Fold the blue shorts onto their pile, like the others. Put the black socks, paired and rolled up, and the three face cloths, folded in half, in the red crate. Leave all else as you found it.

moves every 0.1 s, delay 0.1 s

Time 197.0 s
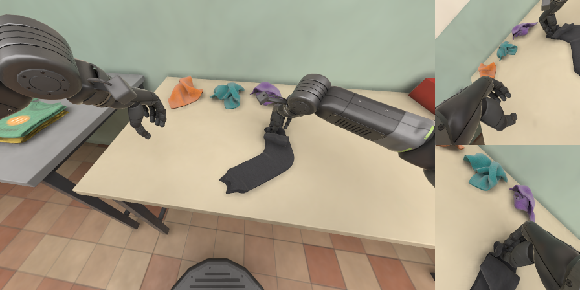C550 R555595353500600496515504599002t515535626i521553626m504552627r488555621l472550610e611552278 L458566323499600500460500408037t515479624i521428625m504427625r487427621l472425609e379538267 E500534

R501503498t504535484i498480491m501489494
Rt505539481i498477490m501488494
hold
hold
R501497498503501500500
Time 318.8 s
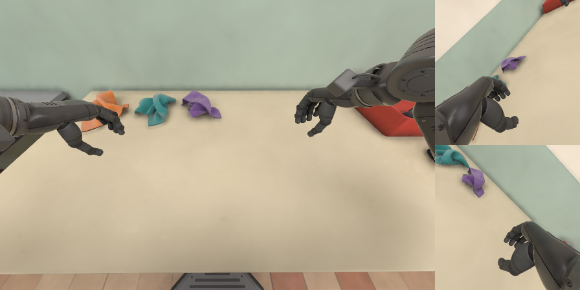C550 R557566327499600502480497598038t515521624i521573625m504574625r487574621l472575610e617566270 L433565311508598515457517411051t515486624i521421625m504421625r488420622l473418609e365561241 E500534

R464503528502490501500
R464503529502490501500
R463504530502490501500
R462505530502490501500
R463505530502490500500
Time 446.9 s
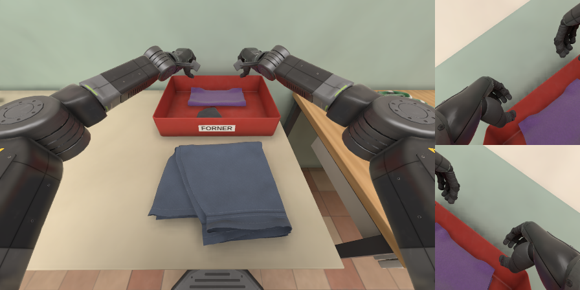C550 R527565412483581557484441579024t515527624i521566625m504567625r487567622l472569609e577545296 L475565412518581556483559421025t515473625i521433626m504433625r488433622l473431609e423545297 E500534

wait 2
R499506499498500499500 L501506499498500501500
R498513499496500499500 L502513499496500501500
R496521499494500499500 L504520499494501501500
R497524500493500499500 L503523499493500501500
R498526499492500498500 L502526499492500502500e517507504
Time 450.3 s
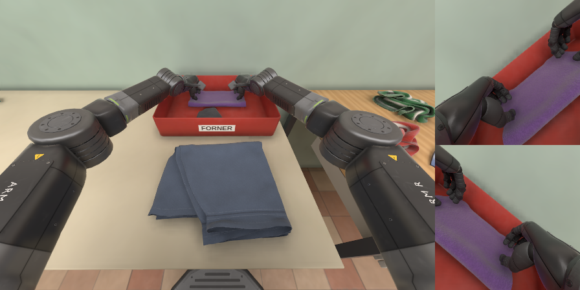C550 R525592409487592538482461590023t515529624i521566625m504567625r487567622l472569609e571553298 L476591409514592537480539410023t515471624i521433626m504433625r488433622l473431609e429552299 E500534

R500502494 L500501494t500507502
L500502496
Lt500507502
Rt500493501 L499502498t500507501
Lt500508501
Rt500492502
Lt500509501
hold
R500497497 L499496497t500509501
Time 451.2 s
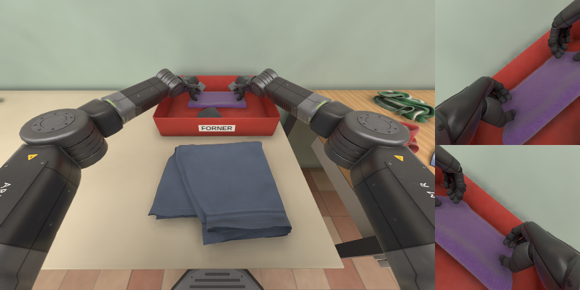C550 R525591408487592538482461590023t515528625i521566625m504567625r487567622l472569609e572553298 L476591408514592537480539410024t515472624i521433626m504433625r488433622l473431609e427552299 E500534

R500487496501500500500t500492501 L498486496501500500500t500509502
R501475494503499501500 L497475494503500500500
R502464491504499501500 L497465491504500500500t499503501
R502459487504500501500t500504499 L498459488504500499500t500495499
R501458485503500501500t500506499e514480495 L499458485503500499500t500493499e487480494
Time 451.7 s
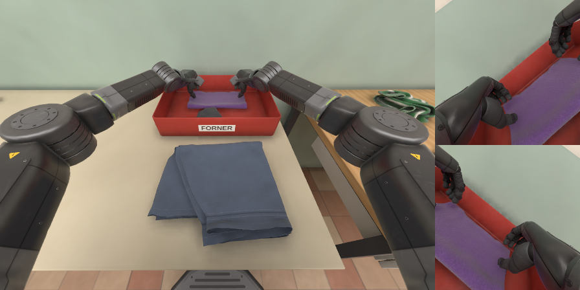C550 R526581405486590541482457589031t515521626i521566625m504567625r487567622l472569609e579548295 L475580406514590541480543412032t515480626i521433626m504433625r488433622l473431609e421546297 E500534

R500460483t500506499 L499460483502500500500e487479494
R500461481501500500500 L500462481502500500500t500496499e487481493
R499467480501500500500 L500467481
R500471482502500500500 L501472482
R500482487 L501482486500500500500
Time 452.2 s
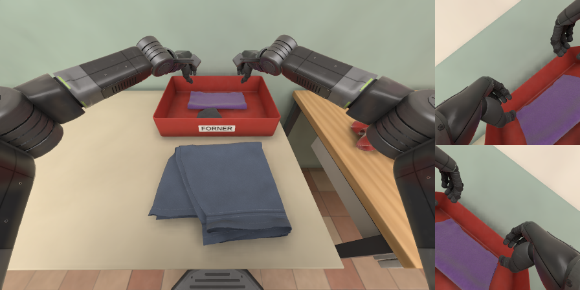C549 R526561397486588544482454587025t515527625i521566625m504567625r487567622l472569609e586539292 L475561397514589544481546413025t515472624i521433626m504433625r488433622l473431609e413537293 E500534

R500491493 L501490493
hold
R500499499
hold
hold
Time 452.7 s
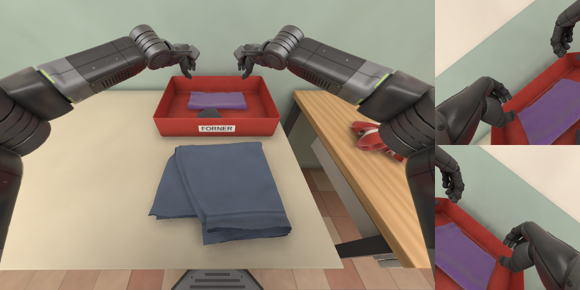C550 R526559395486588545482454587025t515527625i521566625m504567625r487567622l472569609e587538291 L475559395514589544481546413025t515472624i521433626m504433625r488433622l473431609e412536293 E500534

hold
R505498489499499500500t500494500i500506500m500506500r500506500l500506500 L495499489t500506500i500494499m500495500r500494500l500494500
R509498478498499500500t500493500i500507500r500507500l500507500 L491498478498501501500t500507500m500494500r500493500l500493500
R513496470497499499500t500494500 L487496469497501501500i500494500
R515495465497499498500 L486495464497501501500m500497500e474493484
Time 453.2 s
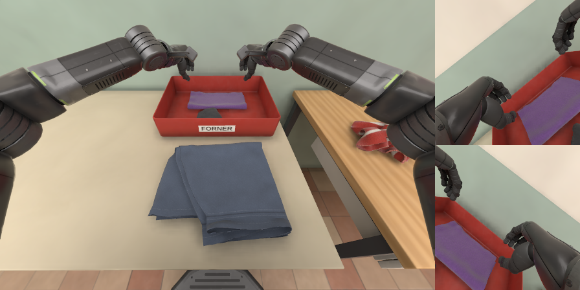C550 R528558389486589543481455587035t515522625i521572625m504572625r487572622l472575609e594537288 L473558390514589543480545413035t515478624i521428625m504428625r488427622l473426610e405535289 E500534

R518495461496499498500e529494481 L482496461496501502500
R519496457495498498500e530495479 L481496458495502502500
R521496454495498498500e530494476 L480496454495502502500
R522496452495498498500 L479496451495502502500
R522494450495498498500 L478495450494502502500
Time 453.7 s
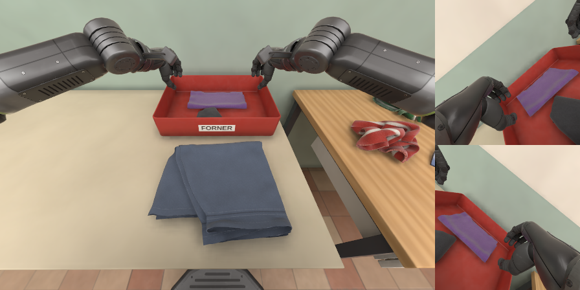C550 R538556368488592537478462590038t515520625i521573625m504573625r487574622l472576609e611534275 L463556368512592537477539411038t515479624i521427626m504427625r488426622l473425609e389532277 E500534

R522496449494498497500 L477495449494502502500
R523496450494498497500 L478495450494502503500e474498469
R522496451494498498500 L478496450494502503500e476499468
R521495453495498498500 L480496453494502502500
R520495455495498498500 L480496455495502502500
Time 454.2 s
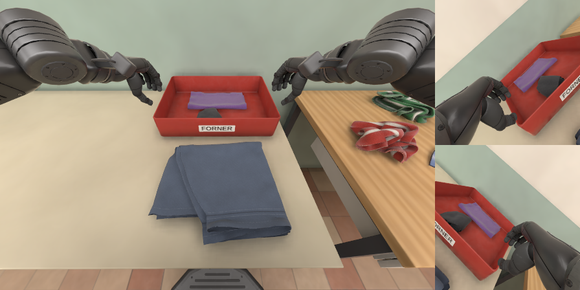C549 R549555343490595528474470592038t515520625i521573625m504573625r487574622l472576609e624536259 L451555343509596528473529408038t515479624i521427626m504426625r488426622l473425609e375534261 E500534

R518497460495498498500 L482496459495502502500
R517496464495499498500 L484496463496501502500
R515497469496499498500 L486497468496501501500
R512496474497499499500 L488497474497501501500
R506498484498499499500 L493498484498501501500
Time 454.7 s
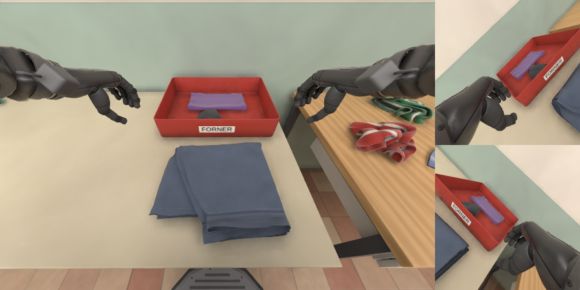C549 R558554323493597521471478593038t515520625i521573625m504573625r487574622l472576609e631538247 L442554323507597521470523407038t515479624i521427626m504426625r488426622l473425609e368537249 E500534

L498499494
hold
R500499500
hold
hold
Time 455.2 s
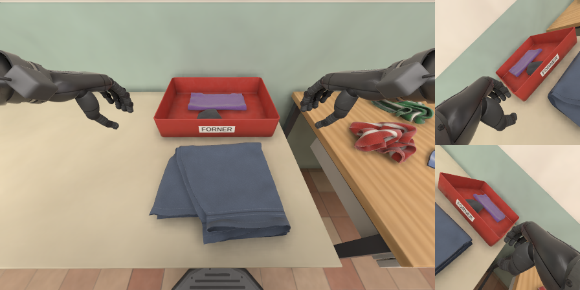C549 R559554321493598520470479593038t515520625i521573625m504573625r487574622l472576609e631538246 L441554322507598520469521407038t515479624i521427626m504426625r488426622l473425609e368537248 E500534

hold
B500502500
B500506500
B500511500
B500516500
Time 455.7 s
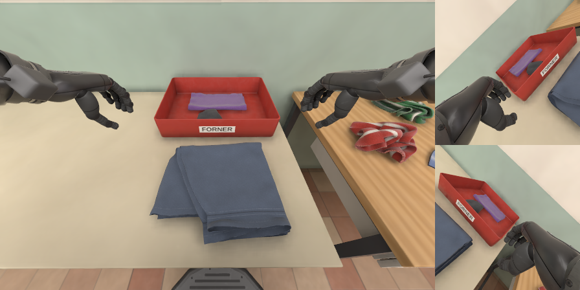C549 R559554321493598520470479593038t515520625i521573625m504573625r487574622l472576609e630538246 L441554322506598520469521407038t515479624i521427626m504426625r488426622l473424609e366537248 E500534

B500520500
B500524499
R499499499 B500528499
B500533499
B500537500
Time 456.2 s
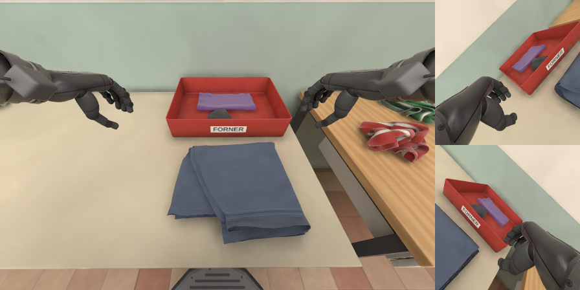C549 R559554321493598520470479593038t515520625i521573625m504573625r487574622l472576609e628538246 L441554322506598520469521407038t515479624i521427626m504426625r488426622l473424609e365537248 E500534

B500540500
B500543499
B500548499
B500551499
B500554499
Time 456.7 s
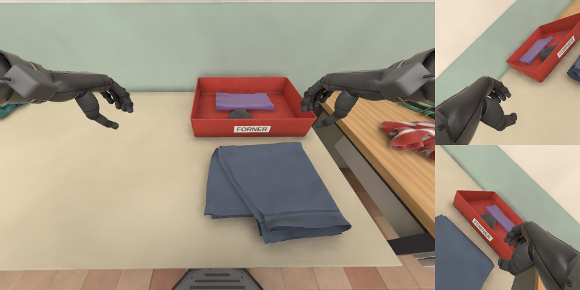C549 R559554321493598520470479593038t515520625i521573625m504573625r487574622l472576609e628538246 L441554322507598520469521407038t515479624i521427626m504426625r488426622l473424609e365537248 E500534

B500557499
B500559499
B500562499
B500565499
B500566499
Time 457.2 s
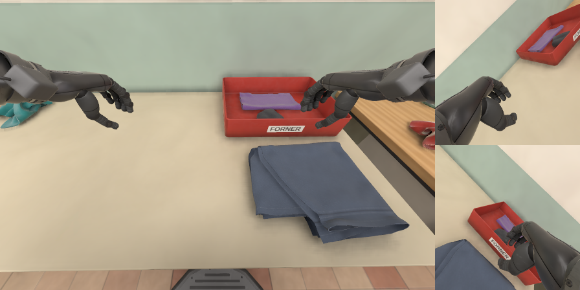C549 R559554321493598520470479593038t515520625i521573625m504573625r487574622l472576609e627538246 L441554322507598520469521407038t515479624i521427626m504426625r488426622l473424609e364537248 E500534

B500568499
B501570499
B501572498
B500574498
B500574499
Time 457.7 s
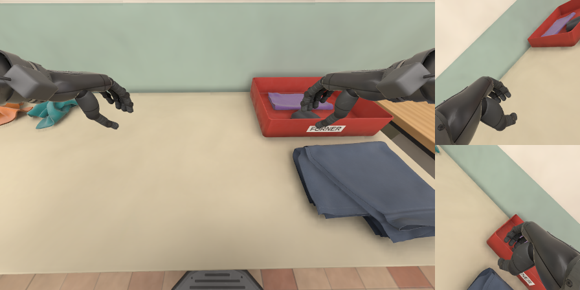C549 R559554321493598520470479593038t515520625i521573625m504573625r487574622l472576609e627538246 L441554322507598520469521407038t515479624i521427626m504426625r488426622l473424609e363537248 E500534

R499498498500500500500 B500573499
B500573499
B500573499
B500574499
B500574498
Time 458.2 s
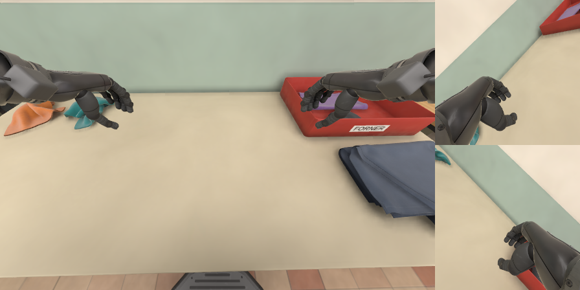C549 R559554321493598520470479593038t515520625i521573625m504573625r487574622l472576609e631538246 L441554322507598520469521407038t515479624i521427626m504426625r488426622l473425609e367537248 E500534

B500572498
B500570499
B500569499
B500568499
B500567499
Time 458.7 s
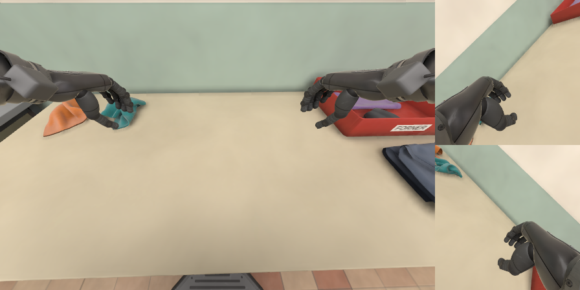C549 R559554321493598520470479593038t515520625i521573625m504573625r487574622l472576609e627538246 L441554322507598520469521407038t515479624i521427626m504426625r488426622l473425609e364537248 E500534

B500564499
B500562499
B500558499
B500555499
B500553499
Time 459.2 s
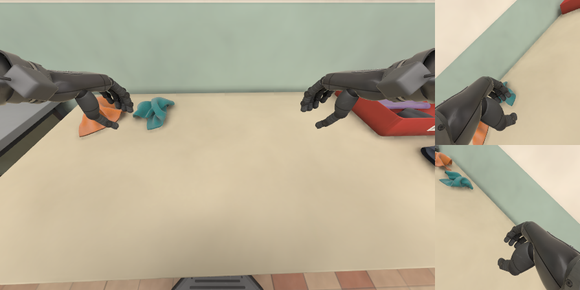C549 R559554321493598520470479593038t515520625i521573625m504573625r487574622l472576609e628538246 L441554322507598520469521407038t515479624i521427626m504426625r488426622l473425609e365537248 E500534

B500549499
B501546499
B501543499
B500539499
B499535499
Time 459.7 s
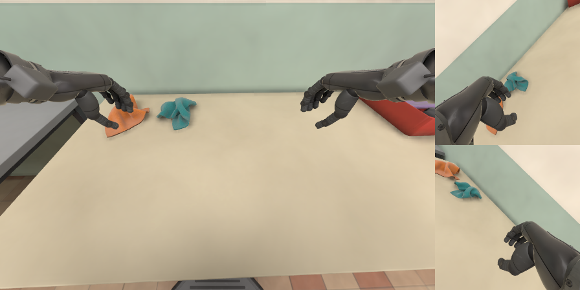C549 R559554321493598520470479593038t515520625i521573625m504573625r487574622l472576609e629538246 L441554322507598520469521407038t515479624i521427626m504426625r488426622l473425609e366537248 E500534

B500530500
B500526500
B500522500
B500518499
B500514499
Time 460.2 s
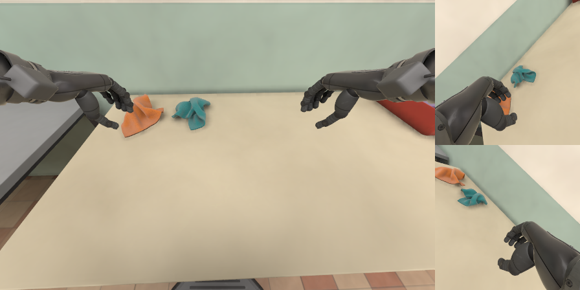C549 R559554321493598520470479593038t515520625i521573625m504573625r487574622l472576609e631538246 L441554322507598520469521407038t515479624i521427626m504426625r488426622l473425609e367537248 E500534

B500509500
B500504500
hold
hold
hold
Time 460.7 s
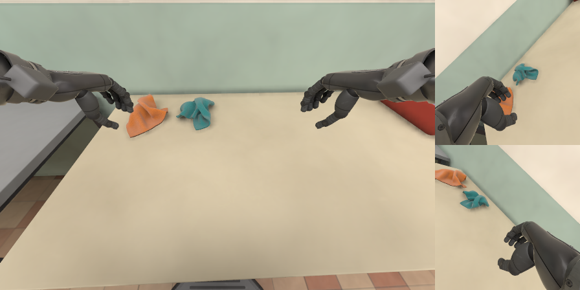C549 R559554321493598520470479593038t515520625i521573625m504573625r487574622l472576609e631538246 L441554322507598520469521407038t515479624i521427626m504426625r488426622l473424609e368537248 E500534

hold
L501500500t500499500i500501500r500501500
L507502507499499500500t500497500i500502500m500501500r500502500l500501500
L515505516498499501500t500492499i500504499m500502500
L522508523497499501500t500498500i500502500m500501500
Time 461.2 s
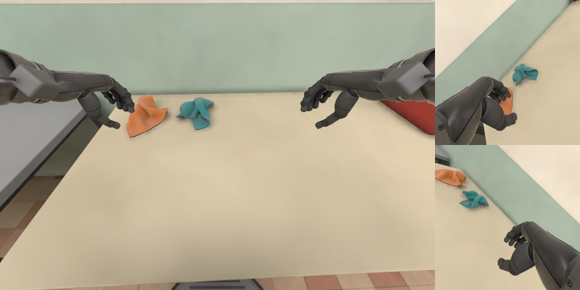C549 R559554321493598520470479593038t515520625i521573625m504573625r487574622l472576609e631538247 L444555325506598519470520407034t515476624i521429625m504427625r488428622l473425609e370536253 E500534

L525511527497498501500t500502500i500499500m500501500
L527514529497497501500i500498500
L529516531496497501500i500499500
L531519533496497501500e532493539
L531521533496497501500
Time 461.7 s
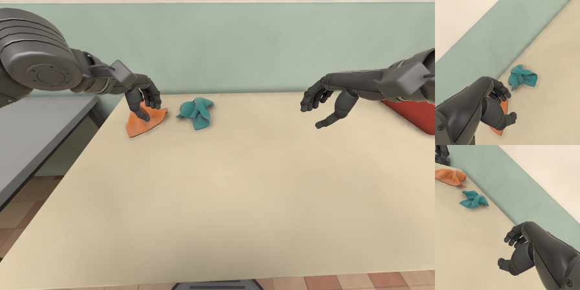C549 R559554321493598520470479593038t515520625i521573625m504573625r487574622l472576609e631538246 L457562339504599512473513404035t515478624i521428625m504428625r488428622l473425609e383532271 E500534

L532523533496497501500
L532525532496497501500
L532526530496497501500
L530527529496497501500
L523527524497498501500e532508521
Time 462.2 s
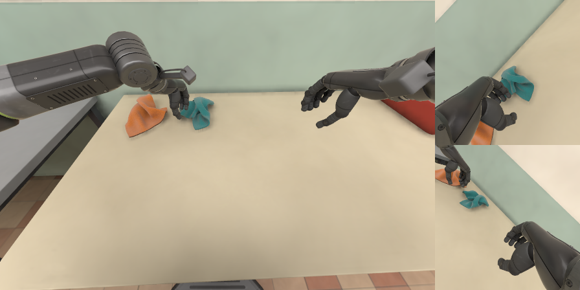C549 R559554321493598520470479593038t515520625i521573625m504573625r487574622l472576609e631538246 L475577357501600503479503402036t515478624i521428625m504428625r488428622l473425609e403534288 E500534

L515528519498499501500
L506526512499499500500
L501525507
L499515503
hold
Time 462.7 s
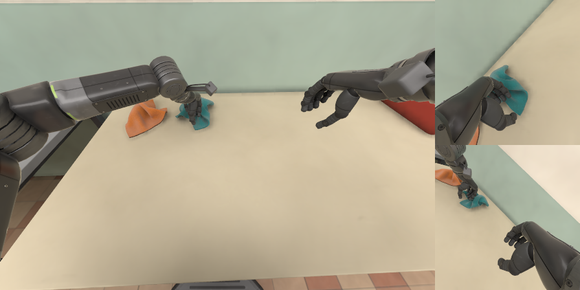C549 R559554321493598520470479593038t515520625i521573625m504573625r487574622l472576609e631538246 L480590363500600500480500402036t515478624i521428625m504428625r488428622l473425609e410540293 E500534

hold
L499498499
hold
hold
hold
L499499500
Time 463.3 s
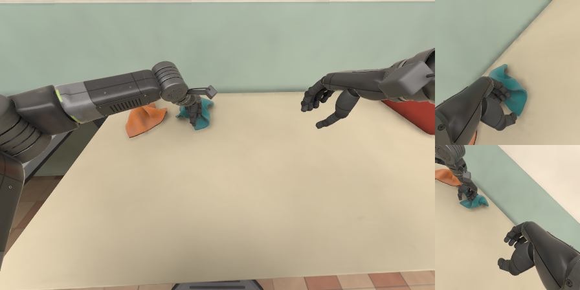C549 R559554321493598520470479593038t515520625i521573625m504573625r487574622l472576609e631538246 L480590363500600500480500402036t515478624i521428625m504428625r488428622l473425609e409540293 E500534

L499499501
L499499500
hold
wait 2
L499502500
L499507500
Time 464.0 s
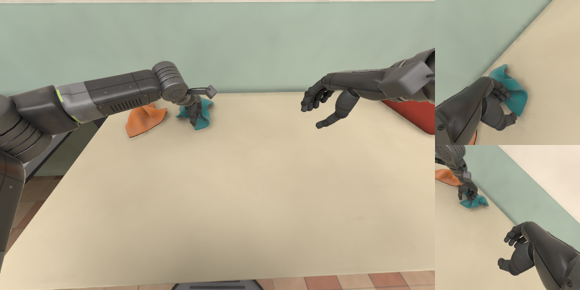C549 R559554321493598520470479593038t515520625i521573625m504573625r487574622l472576609e631538246 L479590364500600500480500402036t515478624i521428625m504428625r488428622l473425609e410540293 E500534

L500511500
L500512500
L500511500
L499507500
L499503499
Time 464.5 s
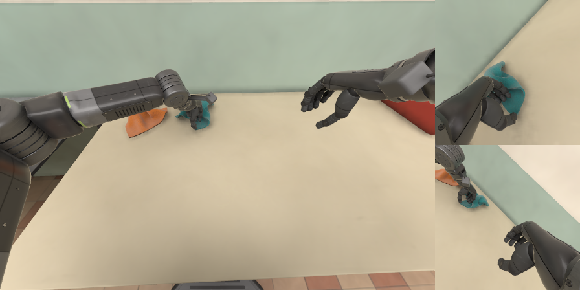C549 R559554321493598520470479593038t515520625i521573625m504573625r487574622l472576609e631538246 L480596364500600500480500402035t515478624i521428625m504428625r488428622l473425609e410543293 E500534

L499503499
hold
Lr499499500
Lm500499501
L499503499
Lt500500501m500498501
Li500498501
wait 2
Li501498500m500497501r501500499
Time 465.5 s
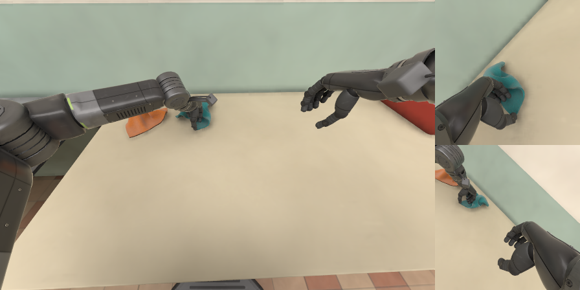C549 R559554321493598520470479593038t515520625i521573625m504573625r487574622l472576609e631538246 L480596365500600501480501402035t515478625i521429626m504429625r487428622l473425609e410544294 E500534

Lt500495500i500503500m500502501r501503500l500502500
L499503498t500493499i500506500m500504500r500505500l500504500
Li500505500m500505500
Lt500494500i500506500m500506500r500505500l500504500
Lt500496500i500506500m500505500r500505500l500505500
Li500506500m500505500r500505500l500505500
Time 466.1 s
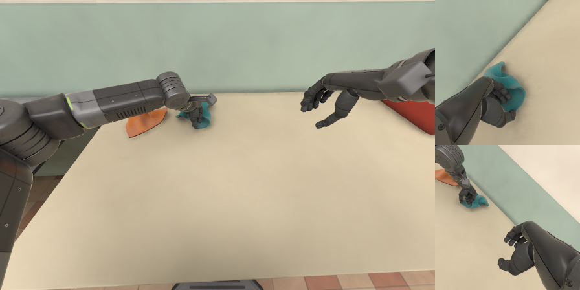C549 R559554321493598520470479593038t515520625i521573625m504573625r487574622l472576609e631538246 L480596365500600501480501402019t515470625i521436626m504436625r487435622l472432610e410543294 E500534

Lt500496500i500506500m500505500r500505500l500505500
Lt500496500i500506500m500505500r500505500l500506500
Lt500496500i500506500m500505500r500505500l500506500
Lt500495500i500507500m500505500r500505500l500506500
Lt500495500i500507499m500505500r500505500l500506500
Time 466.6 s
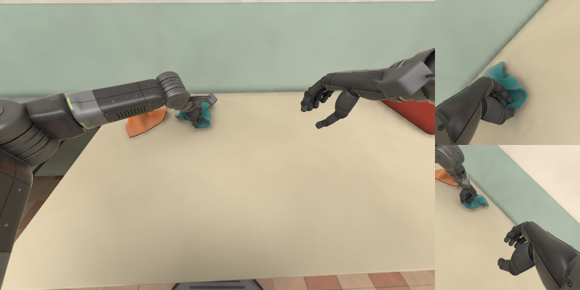C549 R559554321493598520470479593038t515520625i521573625m504573625r487574622l472576609e631538246 L480596365500600501480501402007t515465625i521444626m504443625r487443622l472441610e410543294 E500534

Lt500495500i500507499m500505500r500505500l500506500
L498503498t500494499i500508498m500505500r500505500l500506500
Lt500492499i500503499m500505500r500505500l500506500
Lt500497499m500506499r500505500l500506500
Lt500495499i499503499m500502499r500505500
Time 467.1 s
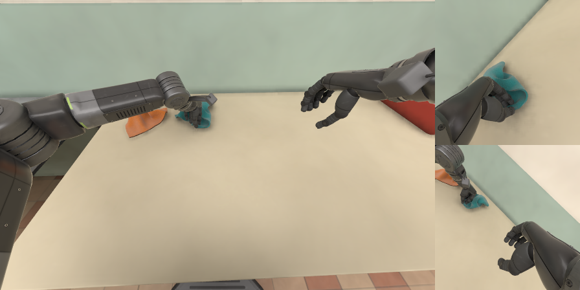C549 R559554321493598520470479593038t515520625i521573625m504573625r487574622l472576609e631538246 L480596365500600501480501402003t515464626i522447626m504447626r487449622l472449610e410543294 E500534

Lt501482494i499510496m501505497
Lt503470488i498517494m501507496
Lt505461481i498521491m501510495
L499503498i498521490
L499503497i499521490m501511495
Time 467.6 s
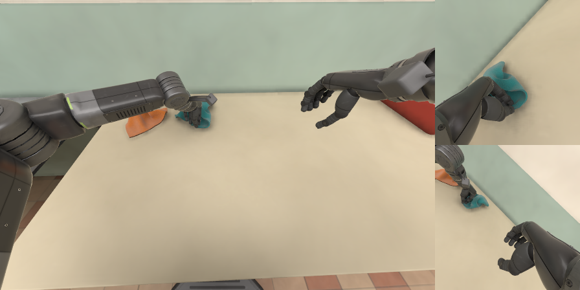C549 R559554321493598520470479593038t515520625i521573625m504573625r487574622l472576609e631538246 L480596365500600501480501402000t515462625i521448626m504448626r487453622l472451610e410543294 E500534

hold
L498503497
hold
L498503497
hold
L499503497
L499503497
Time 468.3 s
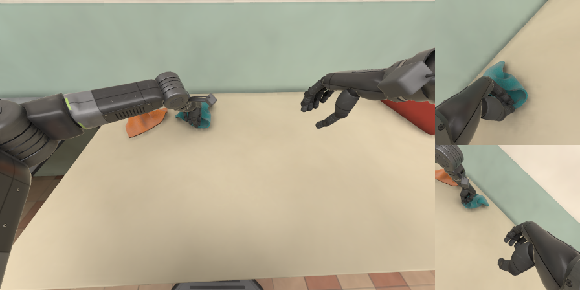C549 R559554321493598520470479593038t515520625i521573625m504573625r487574622l472576609e631538246 L480596364500600501480501402000t516462625i521448626m504448626r487453622l472451610e409543293 E500534

L498503496
hold
hold
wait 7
L498495495501500500500
L498486493502500500500
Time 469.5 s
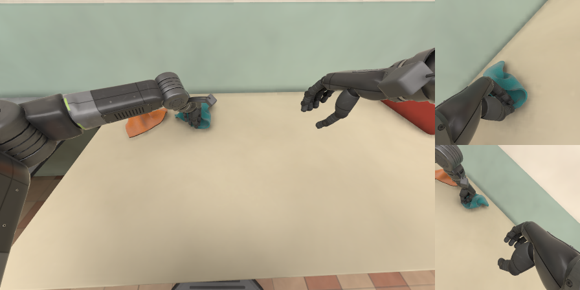C549 R559554321493598520470479593038t515520625i521573625m504573625r487574622l472576609e631538246 L479595363500600501480501402000t516462625i521448626m504448626r487453622l472451610e408543293 E500534

L498478492504500499500
L498473492504500499500
L498470490504500499500
L499468489505500499500e492486493
L499466488505500499500e492484492
